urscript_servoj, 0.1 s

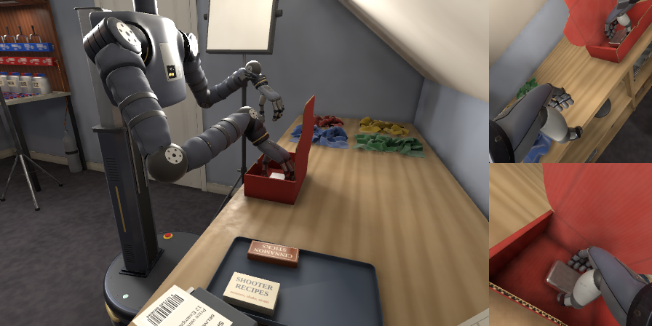R joints 33 25 -61 109 6 -90 69, 490 -75 783, 0 0 -100, 99 -14 0, 63, tips 15 8 124, 21 85 126, 4 86 125, -13 86 121, -27 87 109. L joints -2 43 11 129 57 -85 -7, 420 301 898, 0 0 -100, -86 50 0, 48, tips 16 -15 124, 22 -78 125, 4 -78 126, -12 -78 122, -27 -80 109. Torso joints 682. Base. Camera 528 -899 1177, -17 91 -39, 98 18 0
servoj([0.5716, 0.4355, -1.0669, 1.9072, 0.1046, -1.5652, 1.2128]) # right
rq_move(88) # right
set_thumb([0.015, 0.008, 0.124]) # right
set_index([0.021, 0.085, 0.126]) # right
set_middle([0.004, 0.086, 0.125]) # right
set_ring([-0.013, 0.086, 0.121]) # right
set_little([-0.027, 0.087, 0.109]) # right
servoj([-0.0410, 0.7453, 0.1859, 2.2458, 0.9968, -1.4833, -0.1258]) # left
rq_move(128) # left
set_thumb([0.016, -0.015, 0.124]) # left
set_index([0.022, -0.078, 0.125]) # left
set_middle([0.004, -0.078, 0.126]) # left
set_ring([-0.012, -0.078, 0.122]) # left
set_little([-0.027, -0.080, 0.109]) # left
set_torso([0.682])
set_base([0.000, 0.000, 0.0000])

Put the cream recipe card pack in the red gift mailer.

servoj([0.5990, 0.4411, -1.0645, 1.9489, 0.1324, -1.6143, 1.2139]) # right
rq_move(63) # right
set_thumb([0.015, 0.001, 0.124]) # right
set_index([0.021, 0.093, 0.126]) # right
set_middle([0.004, 0.094, 0.125]) # right
set_ring([-0.013, 0.094, 0.121]) # right
set_little([-0.027, 0.094, 0.107]) # right
servoj([-0.0392, 0.7465, 0.1868, 2.2469, 0.9987, -1.4855, -0.1241]) # left
set_thumb([0.016, -0.016, 0.124]) # left
set_middle([0.004, -0.078, 0.125]) # left
set_little([-0.028, -0.080, 0.109]) # left
set_torso([0.681])
set_base([0.000, 0.000, -0.0003])
